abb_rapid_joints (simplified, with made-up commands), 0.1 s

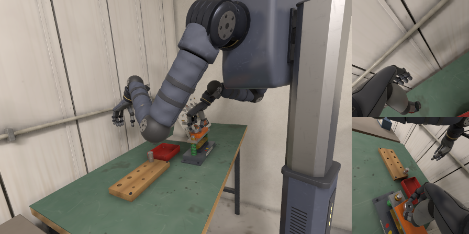R joints 34 26 -74 124 24 -72 29, 334 45 963, -1 0 -100, 57 82 0, 12, tips 15 29 124, 15 66 125, 6 45 62, -10 42 56, -22 42 51. L joints 22 22 -11 105 6 -91 34, 571 300 1014, 0 0 -100, -92 -39 0, 59, tips 15 -10 125, 21 -84 126, 4 -84 126, -12 -84 122, -28 -86 110. Torso joints 845. Base. Camera -240 598 1206, 78 -59 -21, -62 -78 -8
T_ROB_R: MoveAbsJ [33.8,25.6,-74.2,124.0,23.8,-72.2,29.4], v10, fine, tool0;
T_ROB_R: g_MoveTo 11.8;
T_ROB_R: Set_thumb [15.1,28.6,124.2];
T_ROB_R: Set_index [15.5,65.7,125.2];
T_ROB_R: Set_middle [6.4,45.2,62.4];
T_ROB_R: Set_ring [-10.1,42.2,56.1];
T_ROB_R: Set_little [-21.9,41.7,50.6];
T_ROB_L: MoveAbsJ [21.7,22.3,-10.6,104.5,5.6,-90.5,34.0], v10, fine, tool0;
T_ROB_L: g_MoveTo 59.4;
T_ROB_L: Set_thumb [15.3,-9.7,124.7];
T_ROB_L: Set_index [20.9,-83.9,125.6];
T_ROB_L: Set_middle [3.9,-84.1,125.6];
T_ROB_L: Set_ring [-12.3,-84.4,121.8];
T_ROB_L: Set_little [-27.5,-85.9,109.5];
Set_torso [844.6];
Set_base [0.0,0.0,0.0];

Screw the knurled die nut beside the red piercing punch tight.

T_ROB_R: MoveAbsJ [25.2,18.0,-72.9,124.8,2.3,-89.2,49.6], v400, fine, tool0;
T_ROB_R: g_MoveTo 0.0;
T_ROB_R: Set_thumb [17.1,39.4,121.4];
T_ROB_R: Set_index [16.2,55.0,122.5];
T_ROB_R: Set_middle [6.5,44.8,62.7];
T_ROB_R: Set_ring [-10.5,41.6,56.7];
T_ROB_R: Set_little [-21.4,41.3,50.8];
T_ROB_L: MoveAbsJ [21.7,22.3,-10.6,104.4,5.6,-90.4,34.0], v10, fine, tool0;
T_ROB_L: g_MoveTo 59.6;
T_ROB_L: Set_thumb [15.3,-9.8,124.7];
T_ROB_L: Set_index [20.8,-84.4,125.6];
T_ROB_L: Set_middle [3.9,-84.5,125.6];
T_ROB_L: Set_ring [-12.2,-84.6,121.8];
T_ROB_L: Set_little [-27.4,-85.9,109.5];
Set_base [-0.2,0.1,0.0];
